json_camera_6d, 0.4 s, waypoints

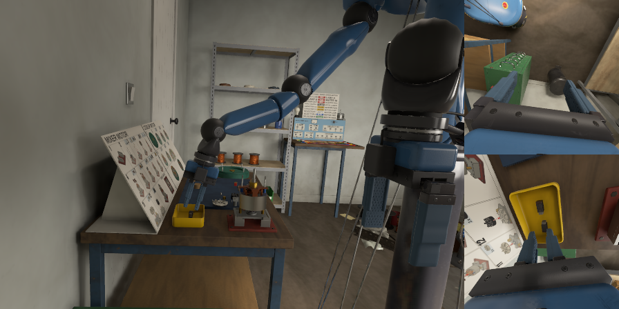R -118 145 861, -29 96 4, 95 28 10, 22. L 209 102 376, -6 98 16, 7 17 -98, 94. Base. Camera 350, 6 -98 -16
{"right": {"position": [-0.118, 0.145, 0.861], "rotation": [-0.079, -0.067, 0.995, 0.954, 0.284, 0.095], "gripper": 0.022}, "left": {"position": [0.209, 0.102, 0.376], "rotation": [0.996, 0.046, 0.079, 0.070, 0.167, -0.983], "gripper": 0.094}, "base": [0.000, 0.000, 0.000]}

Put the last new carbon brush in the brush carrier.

{"right": {"position": [-0.099, 0.136, 0.915], "rotation": [0.340, 0.034, 0.940, 0.904, 0.261, -0.337], "gripper": 0.026}, "left": {"position": [0.209, 0.102, 0.376], "rotation": [0.996, 0.047, 0.079, 0.070, 0.167, -0.983], "gripper": 0.094}, "base": [0.000, 0.000, 0.000]}
